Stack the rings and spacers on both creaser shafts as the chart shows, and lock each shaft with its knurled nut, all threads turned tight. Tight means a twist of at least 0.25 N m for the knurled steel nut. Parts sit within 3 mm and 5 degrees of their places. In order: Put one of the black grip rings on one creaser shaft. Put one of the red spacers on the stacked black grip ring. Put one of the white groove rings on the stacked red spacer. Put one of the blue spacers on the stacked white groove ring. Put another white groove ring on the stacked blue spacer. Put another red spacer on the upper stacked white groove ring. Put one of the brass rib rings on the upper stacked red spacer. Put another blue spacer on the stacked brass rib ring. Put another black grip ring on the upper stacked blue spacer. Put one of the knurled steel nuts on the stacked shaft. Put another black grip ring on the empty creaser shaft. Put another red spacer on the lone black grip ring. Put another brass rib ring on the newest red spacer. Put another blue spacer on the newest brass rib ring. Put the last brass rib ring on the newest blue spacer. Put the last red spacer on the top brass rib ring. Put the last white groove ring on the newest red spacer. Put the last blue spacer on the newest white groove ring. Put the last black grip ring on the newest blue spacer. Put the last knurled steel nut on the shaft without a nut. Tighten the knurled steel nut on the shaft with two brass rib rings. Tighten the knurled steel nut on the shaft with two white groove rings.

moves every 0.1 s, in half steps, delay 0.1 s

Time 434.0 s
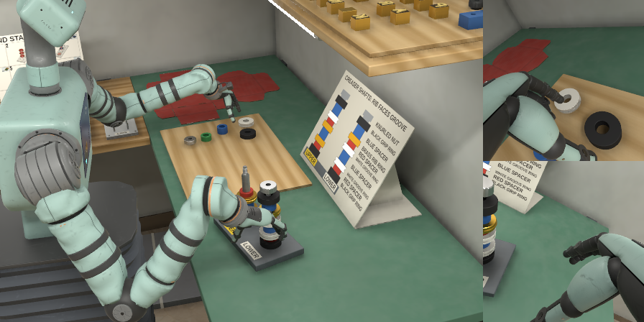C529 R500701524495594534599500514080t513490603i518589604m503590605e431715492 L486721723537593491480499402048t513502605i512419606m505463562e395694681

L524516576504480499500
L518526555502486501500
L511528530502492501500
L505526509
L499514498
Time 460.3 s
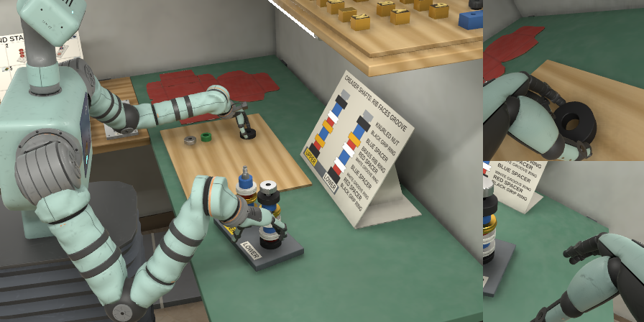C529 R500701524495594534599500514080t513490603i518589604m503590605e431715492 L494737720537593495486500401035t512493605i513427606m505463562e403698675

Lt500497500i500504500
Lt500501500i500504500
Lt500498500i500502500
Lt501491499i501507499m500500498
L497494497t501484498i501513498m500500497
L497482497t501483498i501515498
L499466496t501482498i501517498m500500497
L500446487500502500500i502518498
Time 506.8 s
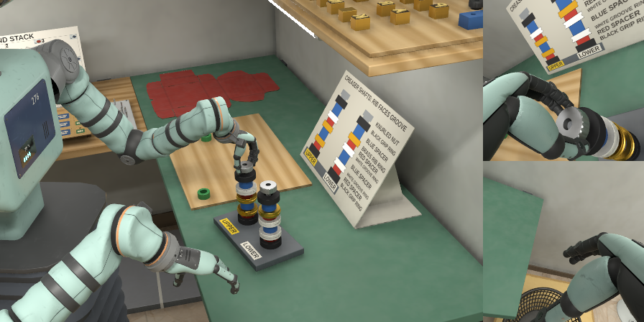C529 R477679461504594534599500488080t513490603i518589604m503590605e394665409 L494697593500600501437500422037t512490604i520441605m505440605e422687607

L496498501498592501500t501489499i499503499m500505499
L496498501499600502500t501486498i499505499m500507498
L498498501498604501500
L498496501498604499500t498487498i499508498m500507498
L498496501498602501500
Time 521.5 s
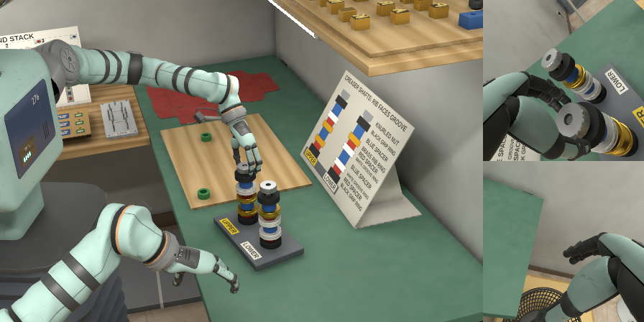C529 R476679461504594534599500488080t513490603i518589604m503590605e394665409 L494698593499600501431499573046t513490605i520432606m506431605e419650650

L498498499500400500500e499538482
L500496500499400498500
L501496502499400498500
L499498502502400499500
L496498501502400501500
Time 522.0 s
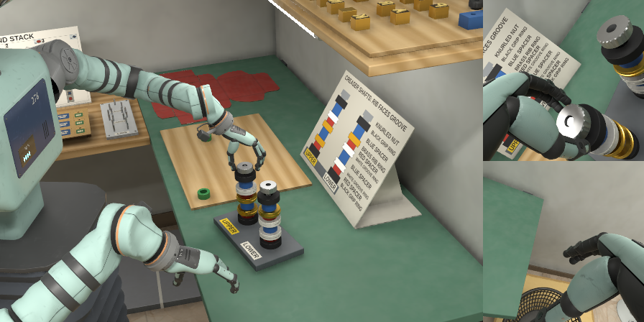C529 R476679461504594534599500488080t513490603i518589604m503590605e394665409 L494697593500600499401500486046t513490605i520432606m506431605e419659645

L498496501502404501500
L498496499504420499500e527564409
L498498499504440499500
L498498499502468501500
hold
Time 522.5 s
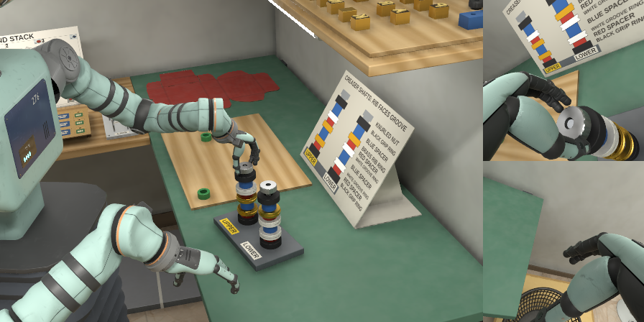C529 R477679461504594534599500488080t513490603i518589604m503590605e394665409 L494697593501600499442500419046t513490605i520432606m506431605e427675623

L496498501
hold
hold
hold
Lt500495500i500505500m500505500
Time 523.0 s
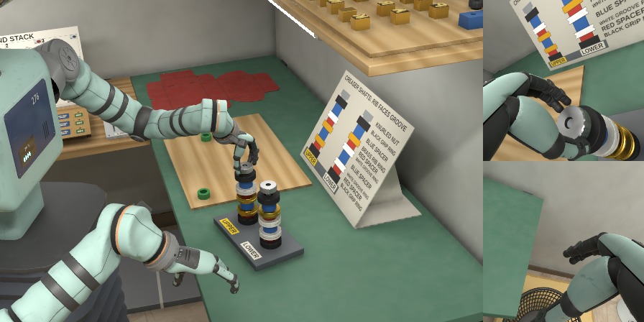C529 R476679461504594534599500488080t513490603i518589604m503590605e394665409 L494697593500600500445500417046t513490605i520432606m506431605e427677621

L498498499500502500500
Lt500495500i500505500m500505500
L498496501t500501500i500506500m500505500
Li500506500m500505500
L498498501500504500500i500506500m500505500
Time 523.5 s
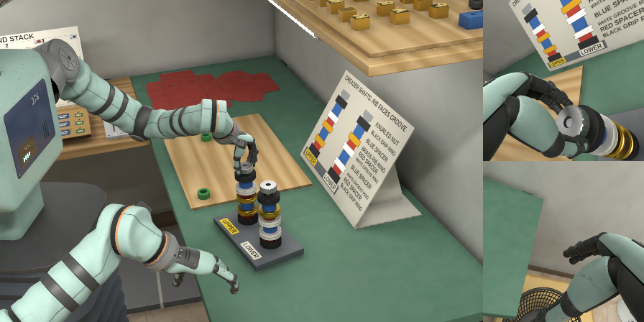C529 R476679461504594534599500488080t513490603i518589604m503590605e394665409 L494697593500600500444500417037t512488605i520439606m506438605e427677621

L498498501500522500500t500499500i500502500m499500500
L498496501500546500500t501493499i499503499m500501499
L498498499498572501500t501489499i499505499m500503499
L498498499498592501500t501487498i499507498m500506498
L498496501498600501500t499488498
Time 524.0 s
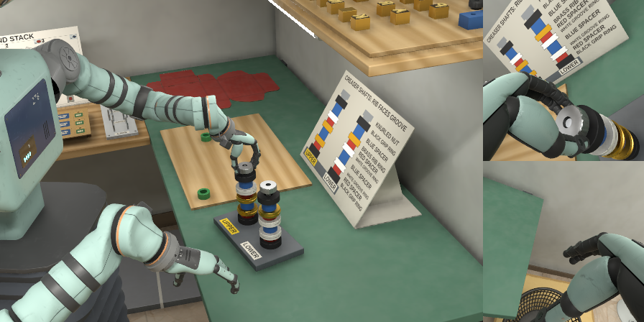C529 R477679461504594534599500488080t513490603i518589604m503590605e394665409 L494698593499600500415500448034t514486604i520440606m505440605e425668634

L498496501498602501500t499488498i499508498m500507498
L498496499498604501500t498488498
L498496499498604501500
L498496501498602501500
L498496501498600501500
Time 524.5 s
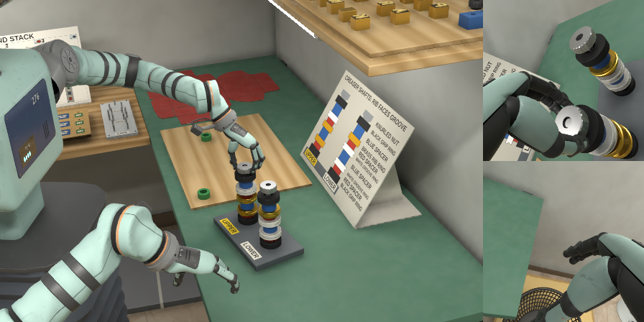C529 R477679461504594534599500488080t513490603i518589604m503590605e394665409 L494698592499600501410498543033t513486604i520441605m505440605e418651650

L498496501498600499500e522494491
L499496502498602501500
L496496501498602501500
L496496501498602501500
L498496501499602502500
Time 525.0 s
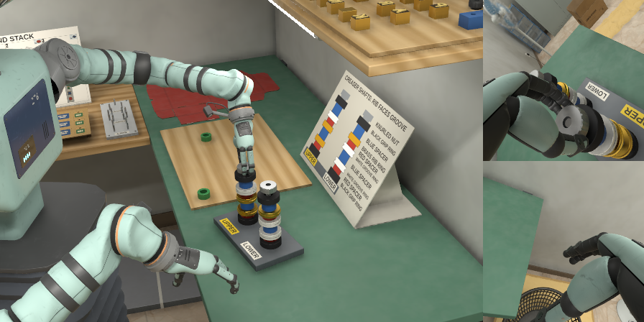C529 R476679461504594534599500488080t513490603i518589604m503590605e394665409 L493698592500600501483499599033t513486604i520441605m505440605e425649647

L498496501501602502500
L496496501500604500500
L496496501500600500500
L498496501500584500500
L498496501500562500500
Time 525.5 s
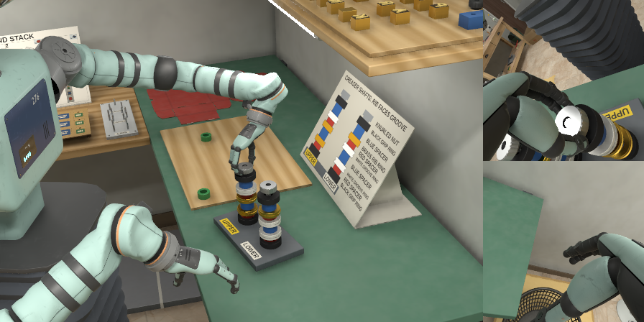C529 R477679461504594534599500488080t513490603i518589604m503590605e394665409 L493698592500600500570500571033t513486604i520441605m505440605e443648633

L498496501502534499500
L500496500502512501500t498488498
hold
L500496500500500500500
Lt499491499i500506499m500505499
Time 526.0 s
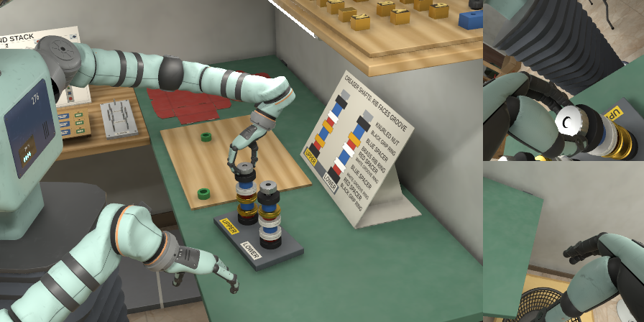C529 R476679461504594534599500488080t513490603i518589604m503590605e394665409 L493698593500600500584500554033t512486604i520441605m505440605e448646627

Lt500497500i500502500m500502500
L500496500500494500500t500501500i500499500m500499500
L500496500500476500500t500501500i499499500
L500496500500454500500t500502500i499498500m500499500
L498498499500430500500t500503500i499498500m500499500
L498498501500410500500t500505500i500494500m500494500
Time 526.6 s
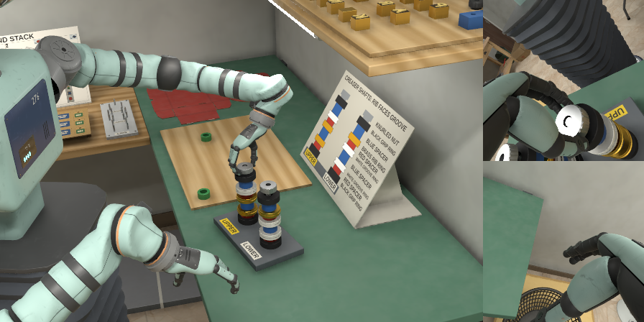C529 R477679461504594534599500488080t513490603i518589604m503590605e394665409 L493698592500600500572500569037t513487605i520438606m506437605e445647630

L498496501499402498500t500503500
L498496501499400498500t500501500
L500498500500400500500t500499500
L500498500500400500500e439500541
L500496500499400498500
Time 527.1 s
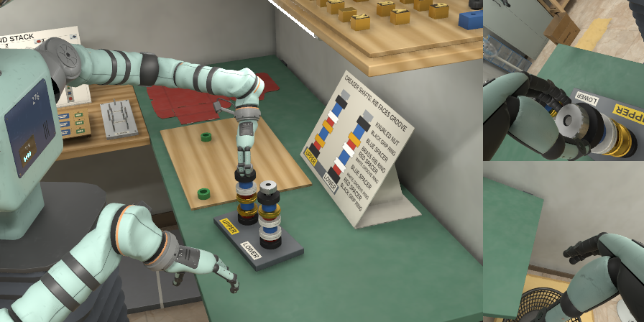C529 R476679461504594534599500488080t513490603i518589604m503590605e394665409 L494698593499600501490498599046t512491605i520432606m506432605e428648645

L500496500498400499500
L498498499498400499500e470494519
L498498499499402498500
L498496499499402498500
L500496500499400498500
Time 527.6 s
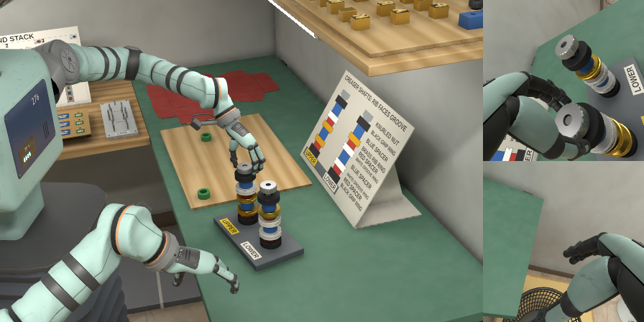C529 R476679461504594534599500488080t513490603i518589604m503590605e394665409 L494698593499600500413499549046t513490605i520432606m506431605e418647652

L501498502502398499500
L499498502502398499500e532560447
L498496501502400499500
L496496501502404499500
L496496501504420499500
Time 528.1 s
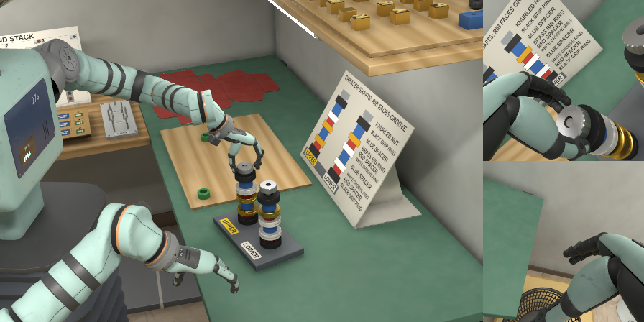C529 R477679461504594534599500488080t513490603i518589604m503590605e394665409 L494698593500600499410499456046t512490605i520432606m506431605e424661640

L498498501504442501500
L498498499502468501500
hold
hold
L498498501
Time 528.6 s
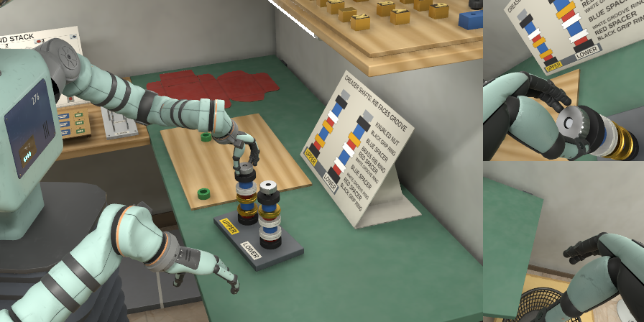C529 R477679461504594534599500488080t513490603i518589604m503590605e394665409 L494698593500600500439500420046t512490605i520432606m506431605e429669629

Lt500497500i500503500m500503500
Lt500495500i500505500m500505500
L498498501500502500500t500495500i500506500m500505500
Lt500501500i500506500m500505500
Lt500501500i500507500m500505500
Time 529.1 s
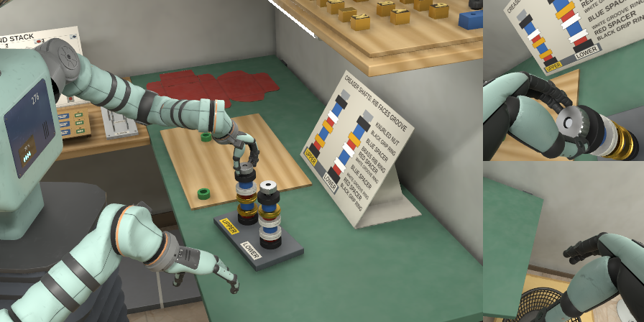C529 R476679461504594534599500488080t513490603i518589604m503590605e394665409 L494698593500600500439500421039t512488605i520436606m506436605e430669629

Li500507500m500505500
L499496502500504500500i500502500m500505500
L498496501500522500500i499501499m500506500
L498498499500546500500t501495500i499505499m500502500
L498498499500570500500t501488498i499509498m500503498
